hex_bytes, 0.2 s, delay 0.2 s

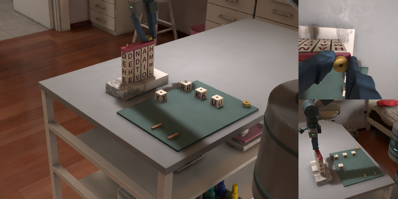R 20 495 1408, 16 98 10, 84 -19 51, 24. Base. Camera 679, 1 47 88, 100 -2 0

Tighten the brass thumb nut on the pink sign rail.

7CC7FB8007F7732C4CD73800800800
